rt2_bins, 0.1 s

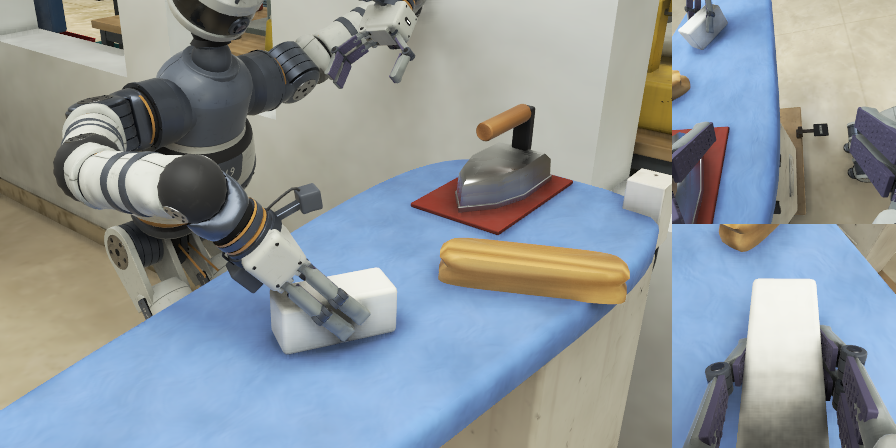R 617 -299 31, 32 58 -74, 87 -49 0, 58. L 325 112 154, 14 -74 -66, -98 -1 -19, 120. Camera 1119 -880 514, -59 68 -44, 76 65 -1

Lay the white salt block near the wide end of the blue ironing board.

0 128 128 130 128 128 128 154 128 128 128 128 128 128 0
